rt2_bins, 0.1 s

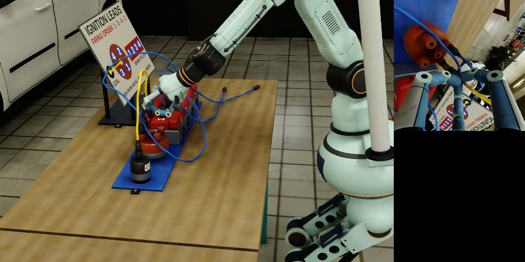R 573 220 172, 76 -4 -65, 65 -4 76, 2, tips 0 -6 127, 10 2 133, -10 3 133. Base. Camera 155 1640 770, 17 -89 -42, -98 -17 -3

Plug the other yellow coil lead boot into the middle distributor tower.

0 127 128 124 129 121 130 255 128 128 128 128 128 128 128 128 128 128 128 128
